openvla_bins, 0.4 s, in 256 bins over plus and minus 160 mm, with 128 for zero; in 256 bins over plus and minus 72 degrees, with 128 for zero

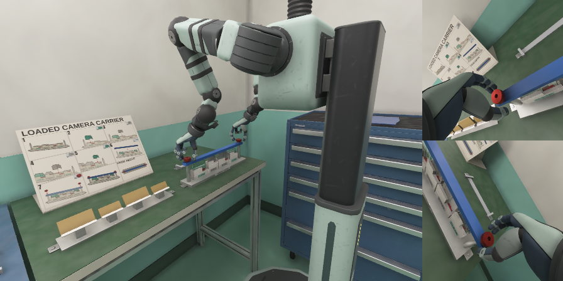R 143 -8 1089, 5 97 25, -90 -7 42, 43, tips 12 12 104, 20 67 105, 5 67 106, -8 34 55. L -94 69 834, 4 97 24, 92 6 -40, 42, tips 13 -11 105, 19 -66 105, 6 -67 105, -9 -34 55. Base. Camera 391, -4 -97 -25

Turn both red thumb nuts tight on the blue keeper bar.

128 128 128 125 59 111 136 128 128 128 128 128 128 128 128 128 128 128 128 127 128 129 125 60 111 134 128 128 128 128 128 128 128 128 128 128 128 128 128 128 128
